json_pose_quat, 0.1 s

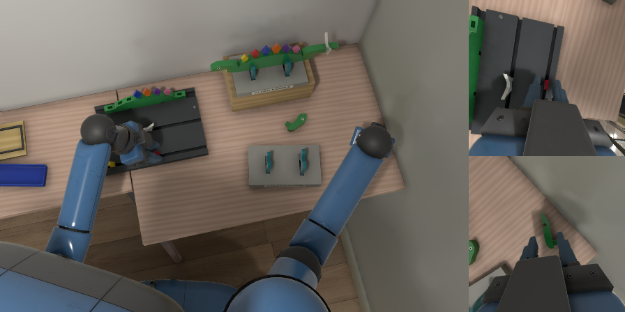R 562 -496 59, 36 -21 -91, -33 -94 9, 40. L 506 56 51, 11 -41 -91, -96 -27 0, 27. Base. Camera 79 -159 1336, 32 1 -95, 5 -100 1
{"right": {"position": [0.562, -0.496, 0.059], "rotation": [0.076, 0.965, -0.153, 0.198], "gripper": 0.040}, "left": {"position": [0.506, 0.056, 0.051], "rotation": [0.132, 0.777, -0.591, 0.173], "gripper": 0.027}, "base": [0.000, 0.000, 0.000]}

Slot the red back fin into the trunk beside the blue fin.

{"left": {"position": [0.505, 0.057, 0.038], "rotation": [0.130, 0.775, -0.595, 0.169], "gripper": 0.000}}
